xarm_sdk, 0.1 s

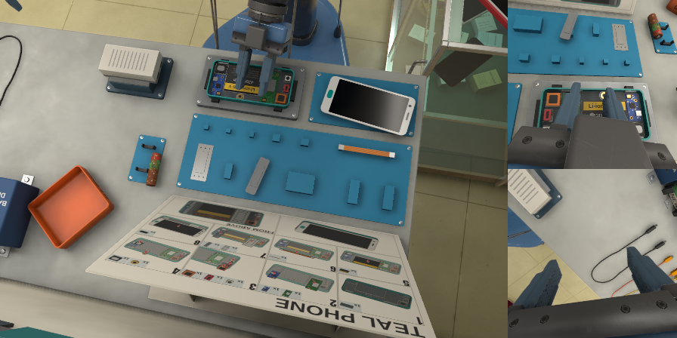R 520 -271 1046, 8 5 -100, 97 -25 7, 94. L 397 142 891, 75 6 -66, 8 -100 0, 35. Base. Camera 698 357 1620, -20 -19 -96, -41 91 -9
right.set_servo_cartesian([520.5, -271.3, 1046.1, 176.1, -4.0, 75.8])
right.set_gripper_position(850)
left.set_servo_cartesian([397.3, 141.9, 891.2, -179.9, -48.5, 4.3])
left.set_gripper_position(312)
base.move(0.0, 0.0, 0.0)

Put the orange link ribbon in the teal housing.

right.set_servo_cartesian([520.7, -271.6, 1045.9, 176.1, -4.0, 75.8])
left.set_servo_cartesian([404.0, 157.4, 893.0, -179.3, -48.1, -1.1])
left.set_gripper_position(151)
base.move(-0.1, 0.1, 0.0)
